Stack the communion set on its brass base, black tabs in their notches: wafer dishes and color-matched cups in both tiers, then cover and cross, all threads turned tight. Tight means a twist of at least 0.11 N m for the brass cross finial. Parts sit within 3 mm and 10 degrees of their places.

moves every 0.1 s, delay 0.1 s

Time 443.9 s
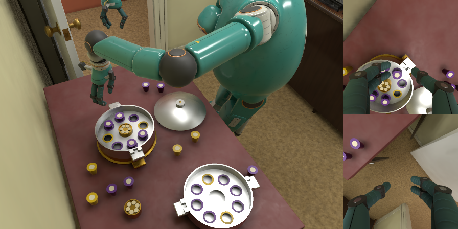C549 R433680548499600498401500517043t500469645i512529647m488529647e498611585 L439680431492600503537500593043t500531645i512471646m488470646e503611385

B498511511
B496518516
B495523520
L500501498 B495527524
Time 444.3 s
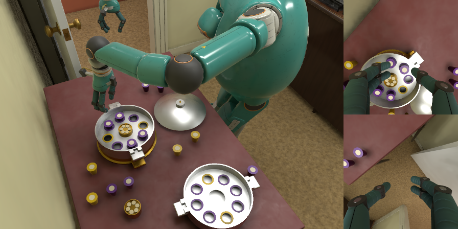C549 R432680534499600498401500513043t500469645i512529647m488529647e495611575 L443680418492600503533500594043t500531645i512471646m488470646e509611375

B494530528
B493533530
B493534532
B493535532
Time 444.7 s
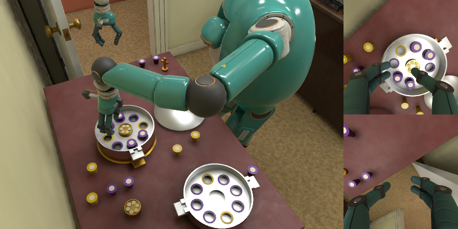C549 R431680507500600498400500504043t500469645i512529647m488529647e490611553 L452680392492600502524500597043t500531645i512471646m488470646e522611356

B492535532
B493533530
B493531528
B494527525
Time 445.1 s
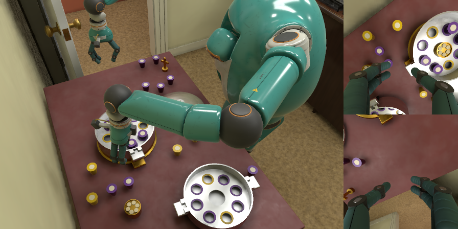C549 R432680479500600498400500494043t500469645i512529647m488529647e487610530 L465680366491600502515500599043t500531645i512471646m488470646e538611337

B495523522
B497518517
B498513512
B499507507
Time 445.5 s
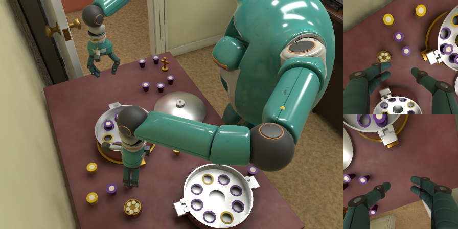C549 R435680461500600498401500489043t500469645i512529647m488529647e486611516 L473680351491600501509499600043t500531645i512471646m488470646e547611326

hold
hold
hold
hold
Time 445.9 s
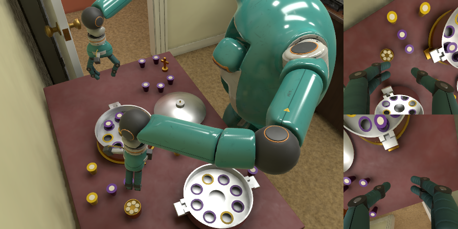C549 R434680462500600498401500488043t500469645i512529647m488529647e486611516 L473680351491600501509500600043t500531645i512471646m488470646e548611326

hold
hold
hold
hold
R506501496 L499502501500497500500
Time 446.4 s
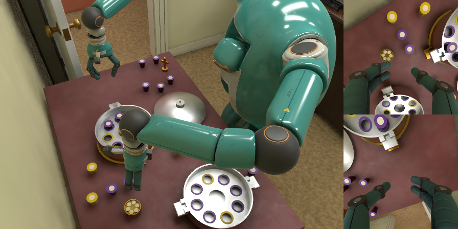C549 R435680461500600498401500488043t500469645i512529647m488529647e486611516 L474680351491600501509500600043t500531645i512471646m488470646e548611326

R514502491 L497505503500492499500
R526504484 L494509506500485498500
R538506477 L491512508501478498500
R546508471 L488515509501472498500
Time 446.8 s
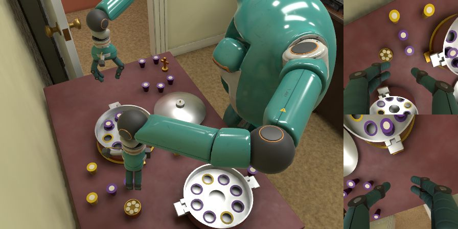C549 R445682455500600498401499488043t500470645i512529647m488529647e486610517 L471684353494600500487499599043t500531645i512471646m488470646e544613328

R550508469e500495491 L487517510501470498500
R552509468501500500500 L488518511500469498500
R552508468 L489516510500470497500
R552509468 L492513507501475498500
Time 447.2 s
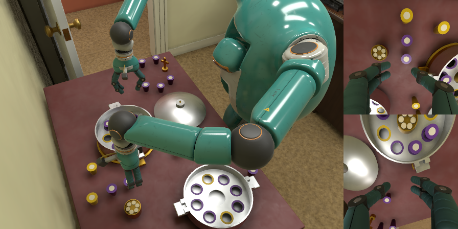C549 R465685442499600499401499488043t500469645i512529647m488529647e486608511 L466690357497600499449499586043t500531645i512471646m488470646e536618334

R551509469 L495509504501481499500
R552508468500500499500e503500470 L497510503500489499500
R552508468e505500465 L496514504500495499500
R551509468e507503463 L497514503
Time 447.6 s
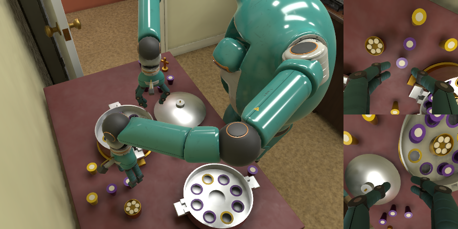C549 R490689426499600499401499488043t500469645i512529647m488529647e488609498 L464696360500600500429500571043t500531645i512471646m488470646e533621336

R551509468 L499510501
R552508468500500500500 L500505500
R550508470 L500503500
R541511475
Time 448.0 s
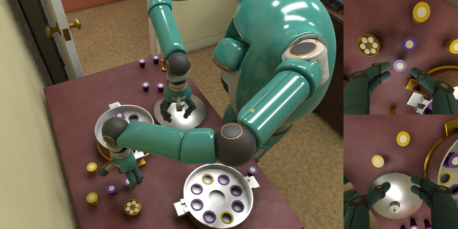C549 R513693413499600500401499488043t500469645i512529647m488529647e493611481 L464699360499600500429500571043t500531645i512471646m488470646e532623337

R530513481
R517513490
R506511496
R501507499500500500500
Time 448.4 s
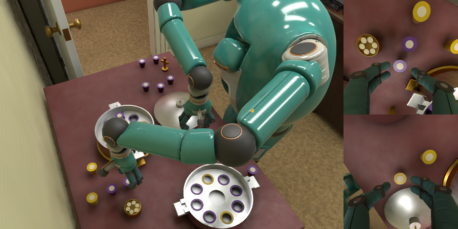C549 R521698407499600499401499488043t500469645i512529647m488529647e496615473 L464699360500600500429500571043t500531645i512471646m488470646e532623337

R500504500
hold
hold
hold
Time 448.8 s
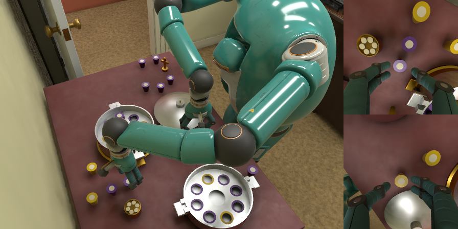C549 R521700407499600499401499488043t500469645i512529647m488529647e496616473 L464699360499600500429500571043t500531645i512471646m488470646e532623337

L500505500500500501500
L500511500
L500515500
L500514500t500496500i500504500m500504500
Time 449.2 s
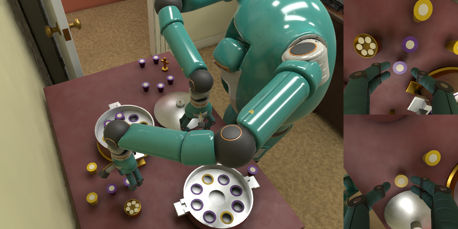C549 R521700407499600499401499488043t500469645i512529647m488529647e496616473 L464703360499600500429499571043t500531645i512471646m488470646e532625337

L500511500t500488500i500511500m500512500
L500507500t500488500i500511500
Lt500498500i500501500m500501500
Lt500497499i500502499m500502499
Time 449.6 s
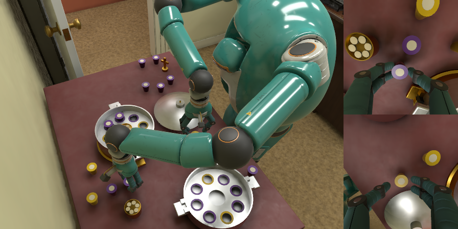C549 R521700407499600499401499488043t500469645i512529647m488529647e496616473 L464706360499600500429499571026t500522646i512479646m488479647e532627338

hold
L500499500t500496499i500503500m500504500
L500494500m500503500
L499486501
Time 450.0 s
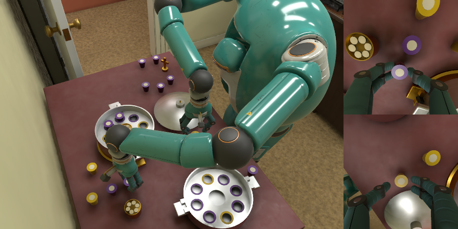C549 R521700407499600499401499488043t500469645i512529647m488529647e496616473 L464706360499600500429499571025t500521645i512479646m488479647e532626337

L498474504i500503499
L497466507
L496469511
L495478513500499500500
